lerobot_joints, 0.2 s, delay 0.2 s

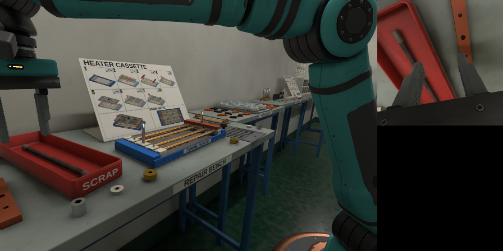R joints -76 23 69 0 88 48, 260 804 116, 0 -1 -100, -46 89 0, 44. Camera -136 673 217, 89 -39 -25, -40 -92 3
{"j1.pos": -76.1, "j2.pos": 23.2, "j3.pos": 68.8, "j4.pos": 0.0, "j5.pos": 88.1, "j6.pos": 48.5, "grip.pos": 40}

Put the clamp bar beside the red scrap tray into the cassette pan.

{"j1.pos": -78.0, "j2.pos": 27.0, "j3.pos": 67.6, "j4.pos": 0.3, "j5.pos": 85.3, "j6.pos": 50.4, "grip.pos": 40}
